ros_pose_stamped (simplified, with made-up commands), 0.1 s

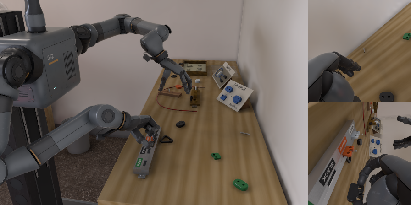R 497 -73 70, 74 -6 -67, 15 99 7, 15, tips 17 24 107, 26 67 109, 6 44 68, -13 41 61. L 520 198 169, 0 0 -100, -100 0 0, 96, tips 17 13 122, 29 -106 123, 6 -107 125, -18 -107 121. Base. Camera 682 -889 592, -21 89 -40, 98 22 -2
right_pose: {position: {x: 0.4966, y: -0.0726, z: 0.0703}, orientation: {x: 0.083, y: 0.911, z: 0.001, w: 0.403}}
right_gripper: {position: 0.0151}
right_thumb: {thumb_x: 0.0174, thumb_y: 0.0239, thumb_z: 0.1073}
right_index: {index_x: 0.0258, index_y: 0.0671, index_z: 0.1089}
right_middle: {middle_x: 0.0056, middle_y: 0.0440, middle_z: 0.0682}
right_ring: {ring_x: -0.0133, ring_y: 0.0413, ring_z: 0.0606}
left_pose: {position: {x: 0.5198, y: 0.1981, z: 0.1686}, orientation: {x: 0.707, y: -0.707, z: 0.000, w: 0.000}}
left_gripper: {position: 0.0960}
left_thumb: {thumb_x: 0.0169, thumb_y: 0.0126, thumb_z: 0.1220}
left_index: {index_x: 0.0291, index_y: -0.1060, index_z: 0.1235}
left_middle: {middle_x: 0.0056, middle_y: -0.1069, middle_z: 0.1246}
left_ring: {ring_x: -0.0180, ring_y: -0.1070, ring_z: 0.1210}
base: {forward: 0.0000, left: 0.0000, turn_left: 0.000}

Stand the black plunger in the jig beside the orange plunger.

right_pose: {position: {x: 0.4828, y: -0.0653, z: 0.0598}, orientation: {x: 0.079, y: 0.880, z: -0.001, w: 0.469}}
right_gripper: {position: 0.0124}
right_thumb: {thumb_x: 0.0177, thumb_y: 0.0257, thumb_z: 0.1070}
right_index: {index_x: 0.0258, index_y: 0.0635, index_z: 0.1075}
right_middle: {middle_x: 0.0056, middle_y: 0.0442, middle_z: 0.0674}
right_ring: {ring_x: -0.0134, ring_y: 0.0412, ring_z: 0.0600}
left_pose: {position: {x: 0.5199, y: 0.1982, z: 0.1685}, orientation: {x: 0.707, y: -0.707, z: 0.000, w: 0.000}}
